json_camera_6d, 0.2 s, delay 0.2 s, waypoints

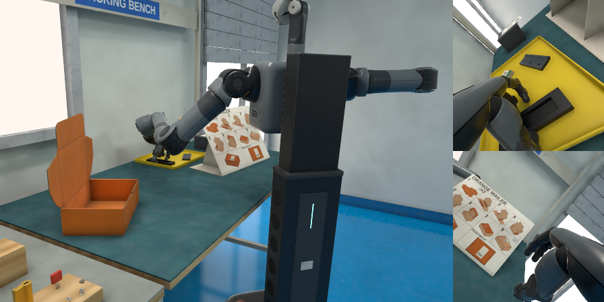R 394 -172 1711, -41 82 41, -78 -54 32, 52, tips 17 12 124, 27 81 124, 6 81 125, -13 40 67. L -317 51 1673, -5 97 23, -36 20 -91, 34, tips 16 -12 111, 27 -80 112, 6 -44 75, -13 -40 66. Base. Camera 1299, 4 -97 -24
{"right": {"position": [0.394, -0.172, 1.711], "rotation": [-0.478, 0.187, -0.858, -0.779, -0.542, 0.316], "gripper": 0.052, "thumb": [0.017, 0.012, 0.124], "index": [0.027, 0.081, 0.124], "middle": [0.006, 0.081, 0.125], "ring": [-0.013, 0.040, 0.067]}, "left": {"position": [-0.317, 0.051, 1.673], "rotation": [0.930, 0.128, -0.345, -0.365, 0.198, -0.910], "gripper": 0.034, "thumb": [0.016, -0.012, 0.111], "index": [0.027, -0.080, 0.112], "middle": [0.006, -0.044, 0.075], "ring": [-0.013, -0.040, 0.066]}, "base": [0.000, 0.000, 0.000]}

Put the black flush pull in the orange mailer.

{"right": {"position": [0.392, -0.174, 1.712], "rotation": [-0.468, 0.188, -0.863, -0.788, -0.531, 0.312], "gripper": 0.052, "thumb": [0.017, 0.012, 0.124], "index": [0.027, 0.079, 0.125], "middle": [0.006, 0.081, 0.124], "ring": [-0.013, 0.040, 0.067]}, "left": {"position": [-0.319, 0.063, 1.673], "rotation": [0.929, 0.116, -0.351, -0.369, 0.218, -0.904], "gripper": 0.024, "thumb": [0.018, -0.018, 0.108], "index": [0.027, -0.072, 0.109], "middle": [0.006, -0.044, 0.075], "ring": [-0.013, -0.040, 0.066]}, "base": [0.001, 0.000, 0.001]}
